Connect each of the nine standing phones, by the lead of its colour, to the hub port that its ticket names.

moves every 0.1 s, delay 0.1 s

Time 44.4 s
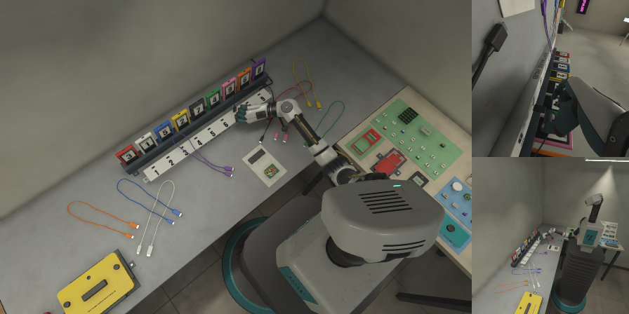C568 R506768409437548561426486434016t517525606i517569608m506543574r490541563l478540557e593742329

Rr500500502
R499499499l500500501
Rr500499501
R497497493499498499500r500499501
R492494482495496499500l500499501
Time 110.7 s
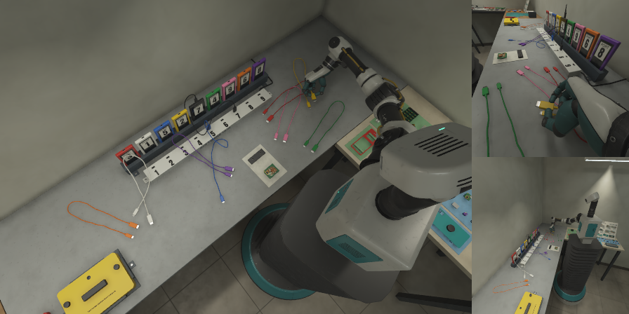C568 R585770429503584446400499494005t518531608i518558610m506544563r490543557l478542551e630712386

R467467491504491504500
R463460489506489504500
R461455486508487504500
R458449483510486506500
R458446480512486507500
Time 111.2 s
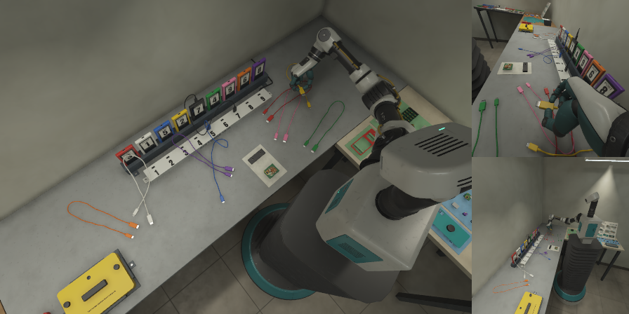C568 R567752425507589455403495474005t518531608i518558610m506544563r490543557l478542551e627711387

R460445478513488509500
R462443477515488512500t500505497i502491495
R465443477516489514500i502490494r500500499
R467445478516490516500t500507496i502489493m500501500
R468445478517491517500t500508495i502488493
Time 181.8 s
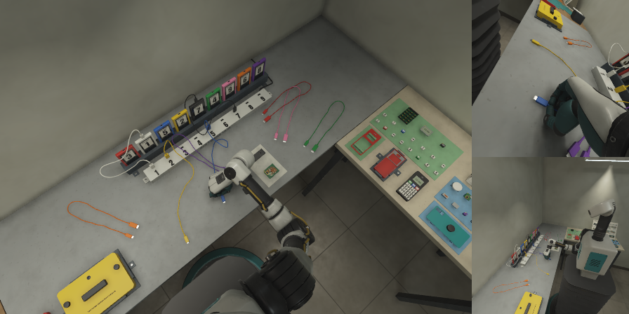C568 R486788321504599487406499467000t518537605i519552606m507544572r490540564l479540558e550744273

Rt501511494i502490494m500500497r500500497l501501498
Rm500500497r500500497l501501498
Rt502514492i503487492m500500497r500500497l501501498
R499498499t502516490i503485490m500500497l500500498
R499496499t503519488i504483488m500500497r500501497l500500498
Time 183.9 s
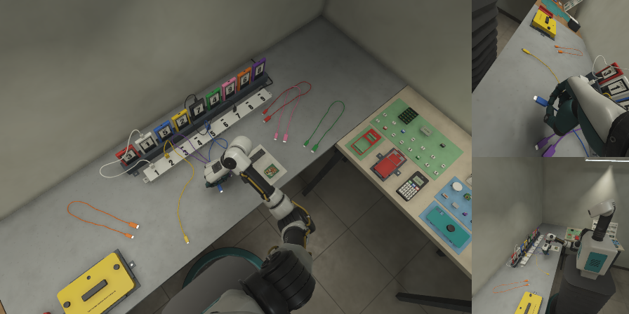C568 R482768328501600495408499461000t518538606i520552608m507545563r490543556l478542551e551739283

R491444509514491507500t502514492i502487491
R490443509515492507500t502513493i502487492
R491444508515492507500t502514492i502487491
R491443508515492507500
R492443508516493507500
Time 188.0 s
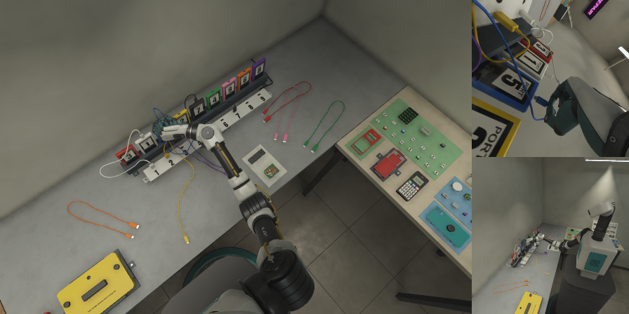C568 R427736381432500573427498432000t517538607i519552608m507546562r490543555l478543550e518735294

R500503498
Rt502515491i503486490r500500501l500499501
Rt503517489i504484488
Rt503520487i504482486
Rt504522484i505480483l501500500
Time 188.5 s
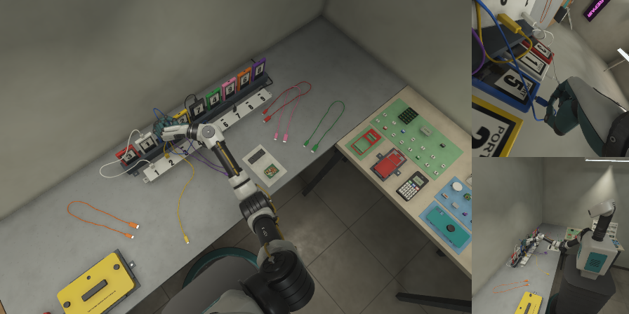C568 R427737381431500572428498431000t517538607i519552609m507546562r490543556l478542551e518734294

Rt504524482i505478481
R500502498t505526480i506476478
R500503498i506476479
R499505498
R499506498
R500508498
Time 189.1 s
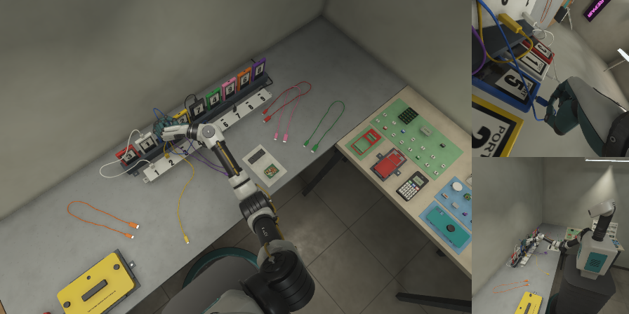C568 R426737381431499572428498431000t517539607i519552609m507546562r490543556l478542551e518734294

R500510498
R500511498
R500512498
R501512499
R500512499
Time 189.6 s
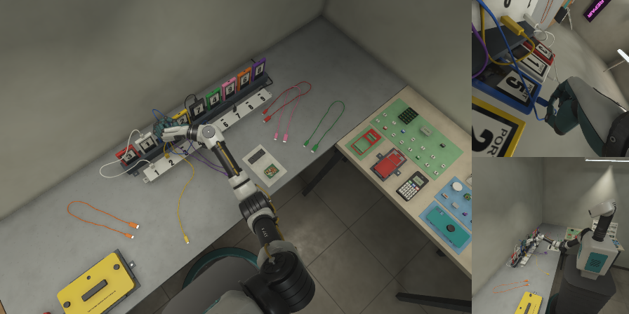C568 R426739380431499572428498431000t516539607i519552609m507546562r490543556l478542551e517734294

hold
R500510498
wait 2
R500504498500500500500i506476478
R500500498t504518486i504483485m500500502r500499502l500499501
R500499498t502504495i501499494m499499507r500499503l501499503
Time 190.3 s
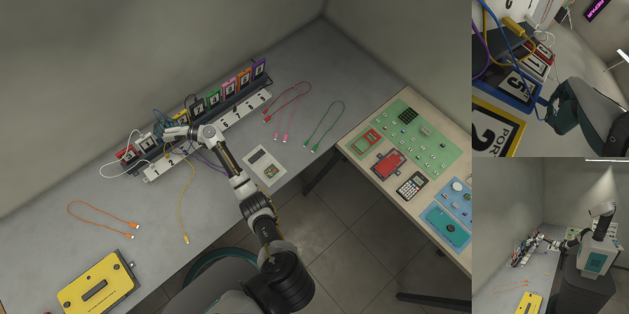C568 R427738380431499572428498431000t516539607i519552609m507546562r490543556l478542551e518734294

Rt501492499i499511498m500496509r500498508l501498507
R500499498t501489501i498513500m500498506r500499505l500498505
R500499497t501487503i498513502m500500502l500499502
R501497496t500494501i499506501m500501504r500500502l500500502
R504498494t500499500i500501500
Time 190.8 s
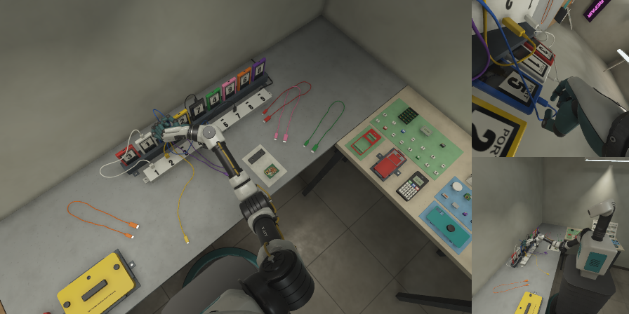C568 R427739380431499572428498431011t518528607i517566608m507543570r490541563l478539557e518735294

R510498488r500500502
R516498483r500500502l501500501
R518499480i500499500l501500501
R517498481r500499501
R510498487
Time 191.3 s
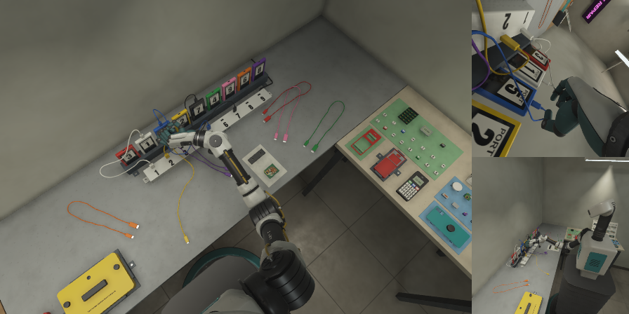C568 R433739373431499572428498431011t518529607i517565608m507543574r490541566l479539559e526739289

R503498494
hold
hold
hold
hold
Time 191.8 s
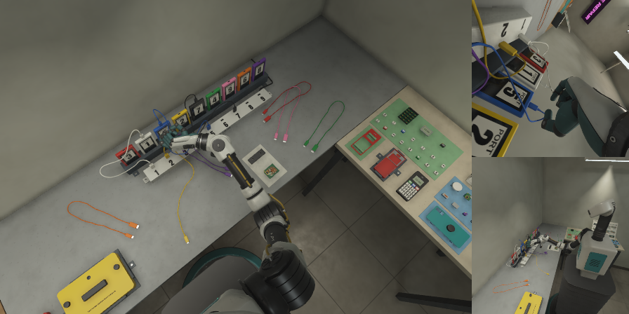C568 R435739371431499572428498431010t518529607i517565608m507543574r490540566l479539559e530740287

R510503491499497497500
R521509483497493493500
R533516473495490488500
R540519467493487484500
R543520465491486481500
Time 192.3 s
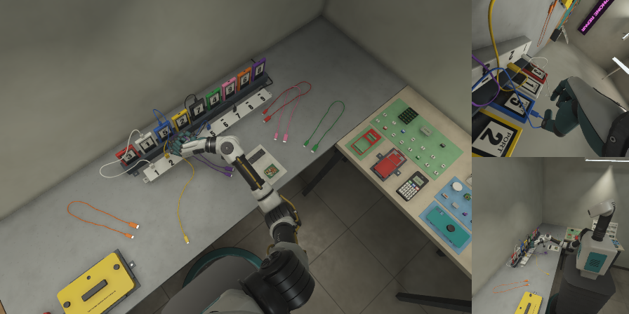C568 R445745363424512564435503424010t518529607i517565608m507543574r490540566l479539559e539739286

R543520466489486479500
R543520466487487477500
R542519467487488476500
R540516468488490477500
R536514470488491479500
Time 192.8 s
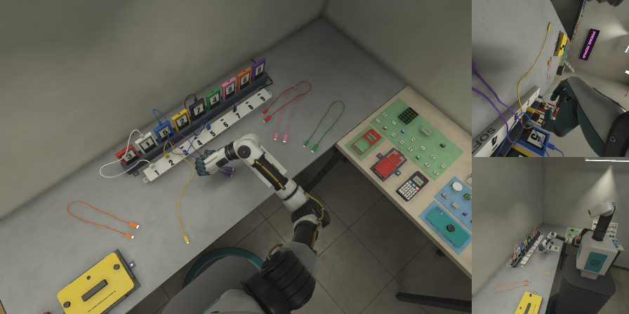C568 R468757345425553540457506410010t518529607i517565608m507543574r490540566l479539559e560732287

R529511476490494483500
R521507484493496488500
R510503492496498493500
R502500497
hold
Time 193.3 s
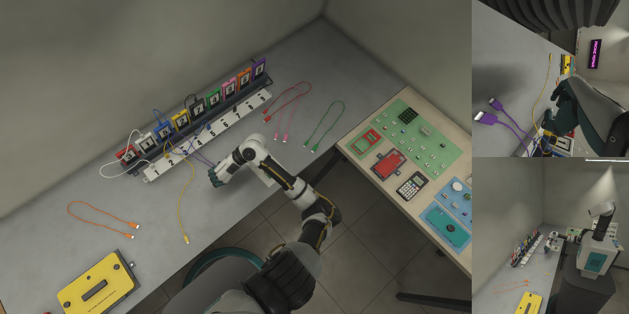C568 R480762336437573526465503406010t518529607i517565608m507543574r490540566l479539559e568727287

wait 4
R499499500
hold
R499499500
hold
hold
B500499501
B499496510
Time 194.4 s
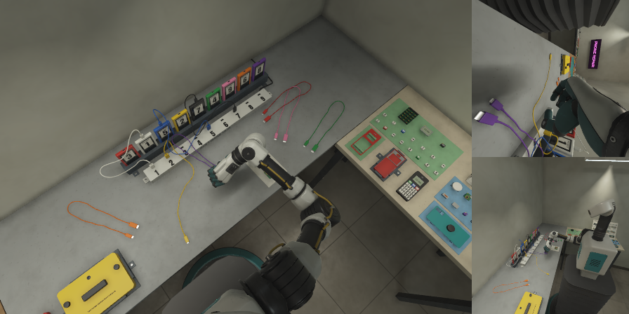C568 R480763336437573526465503406010t518529607i517565608m507543574r490540566l479539559e567727287

B498489527
B498481544
B498476555
B498474560
B497475558
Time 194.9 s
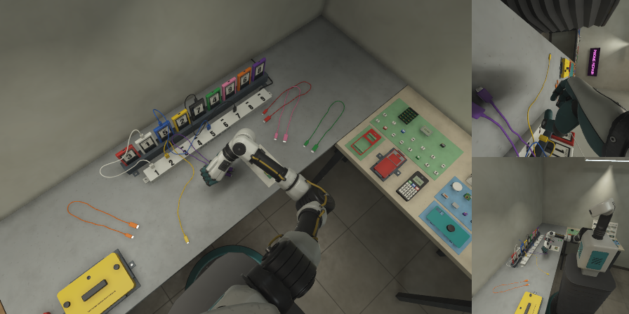C568 R471763337434573519476503403010t518529607i517565608m507543574r490540566l479539559e564727300

B498479548
B499486532
B499494514
B498496512
B496491526
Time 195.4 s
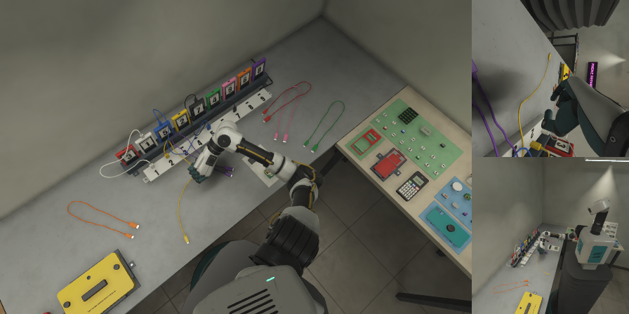C568 R460763338432573508491503400010t518529607i517565608m507543574r490540566l479539559e557728314

B493483543
B491477555
B490475559
B491477555
B493482544
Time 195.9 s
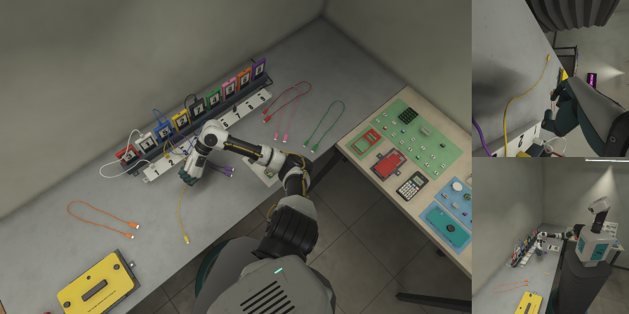C568 R450763335431573497508503400010t518529607i517565608m507543574r490540566l479539559e550727327

B495489529
B498496513
B497496513
B492490529
B488483546
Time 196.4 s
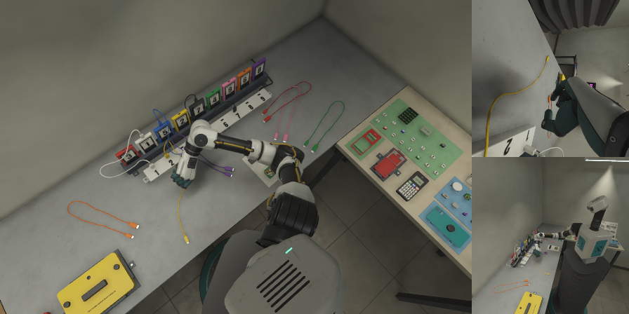C568 R444762330432573490519504402010t518529607i517565608m507543574r490540566l479539559e544728334

B486479555
B484478559
B485480554
B489484543
B494491526
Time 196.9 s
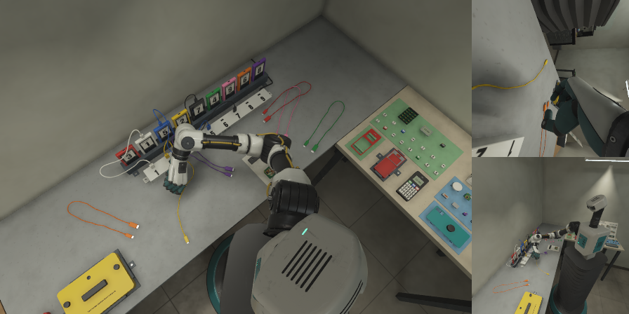C568 R436763322436573475539503408010t518529607i517565608m507543574r490540566l479539559e532727347

hold
hold
hold
hold
hold
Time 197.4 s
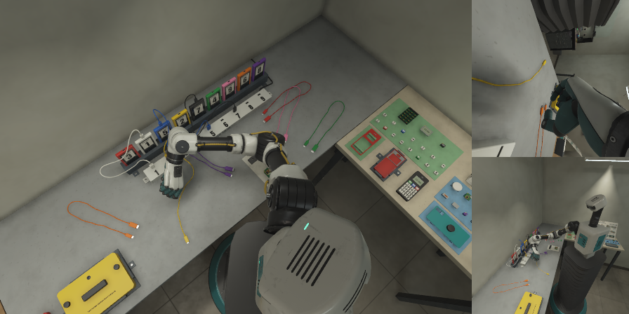C568 R434763319437573474542504409010t518529607i517565608m507543574r490540566l479539559e530728347

hold
hold
hold
hold
R509502504502499494500
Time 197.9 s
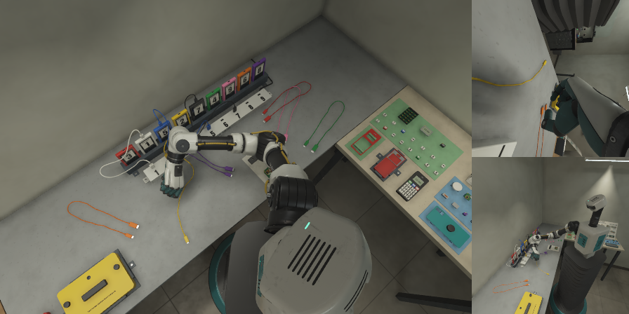C568 R434763320437573474542503409010t518529607i517565608m507543574r490540566l479539559e531727347

R520506511504499488500
R530509518506499482500
R537512521508499478500
R542512522510500476500
R543510522510501476500
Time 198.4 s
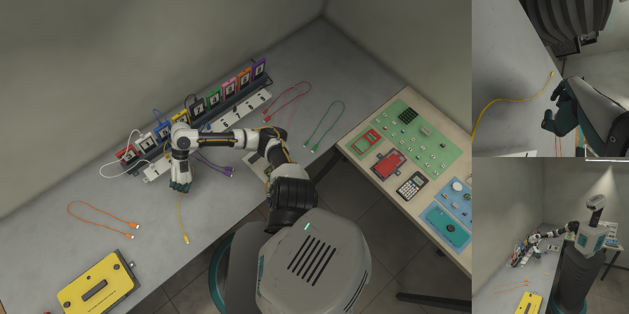C568 R447767327456587479544500410010t518529607i517565608m507543574r490540566l479539559e532724350

R543508522510502477500
R543508523510502477500
R543509523510502479500
R542510523509502481500
R540511521508502483500
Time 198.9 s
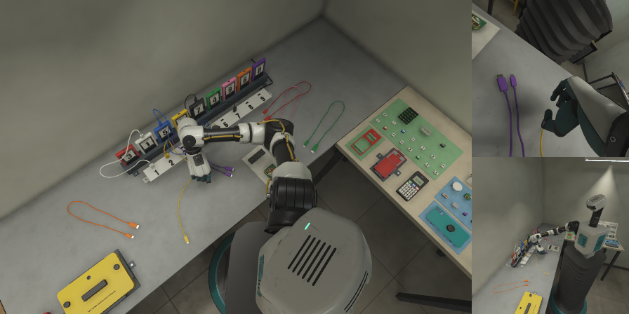C568 R471773340494600497541499409010t518529607i517565608m507543574r490540566l479539559e538718355

R537510518507502485500
R529508514505501489500
R520505510504501492500
R511502505
hold
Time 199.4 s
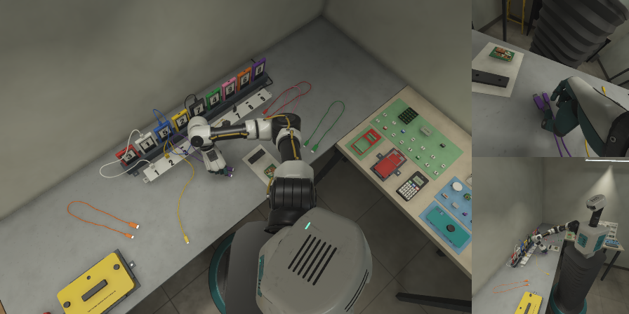C568 R489779349518598507538500407010t518529607i517565608m507543574r490540566l479539559e543714357

hold
hold
hold
R503504498500501500500
R507510496500502500500
R511513495500503500500
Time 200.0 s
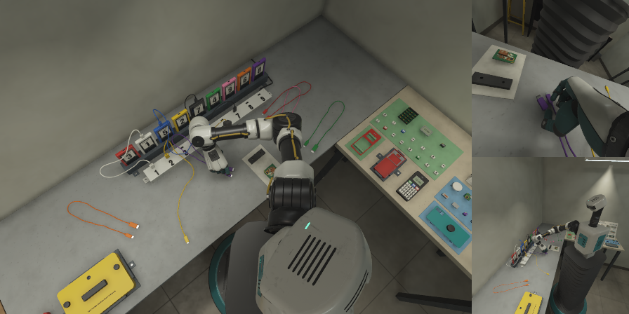C568 R490780350519598508537500407010t518529607i517565608m507543574r490540566l479539559e544714357

R511513496500504500500
R509512497
R506510497500502500500
R504507497
R502505498i500502501
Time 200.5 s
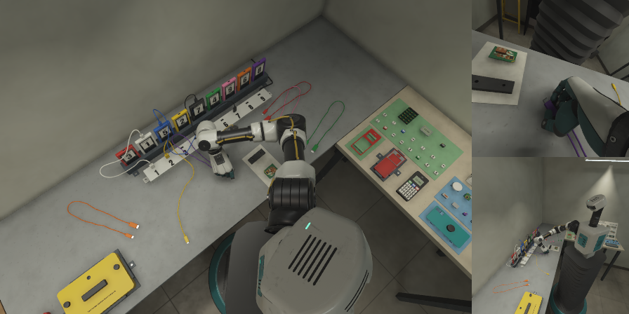C568 R495786348520598507533500405010t518529607i518564606m507543574r490540566l479539559e548715356

R501505499i499503503
Ri499504504
Ri498505505
R499504499501501500500i498506505
Rt499500499i498507505
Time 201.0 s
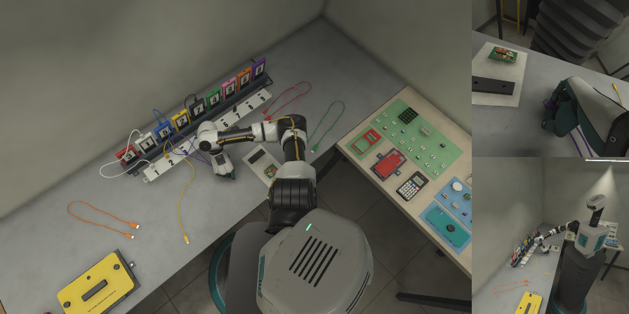C568 R496787348520598506532499405009t518528607i518562605m507543574r490540566l479539559e548715356

Ri498507506
Ri498508506
R498503499
Rt501504501i500496501
Ri501495500
